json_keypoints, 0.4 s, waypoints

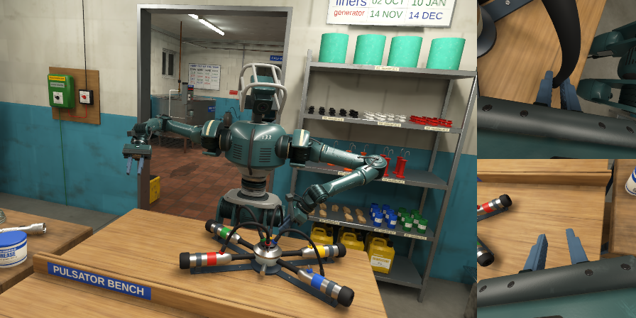R 404 -427 260, 67 23 -71, 33 -94 0, 32. L 289 184 77, -4 -58 -81, -97 -16 16, 14. Base. Camera 1449 230 633, -95 -21 -24, -23 97 8
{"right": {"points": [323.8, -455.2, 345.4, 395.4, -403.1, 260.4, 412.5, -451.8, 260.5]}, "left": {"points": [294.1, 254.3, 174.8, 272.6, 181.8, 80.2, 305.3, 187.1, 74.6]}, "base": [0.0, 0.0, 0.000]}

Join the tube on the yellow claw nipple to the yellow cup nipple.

{"right": {"points": [323.9, -455.2, 345.4, 395.4, -403.0, 260.4, 412.5, -451.8, 260.5]}, "left": {"points": [369.1, 313.4, 221.6, 328.1, 260.1, 121.7, 347.4, 257.5, 117.1]}, "base": [0.0, -0.1, 0.000]}
